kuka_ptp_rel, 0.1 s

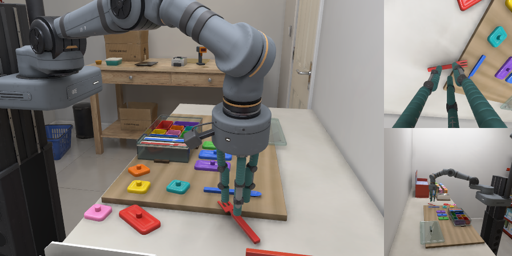R joints 40 -14 68 49 -13 81 -122, 629 -268 66, -1 18 -98, -93 36 8, 33. Torso joints 863. Base. Camera 644 -830 409, -17 93 -33, 98 18 0

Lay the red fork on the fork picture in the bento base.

PTP_REL {A1 -1.09, A2 1.49, A3 1.79, A4 -3.51, A5 -1.33, A6 2.56, A7 -0.21}
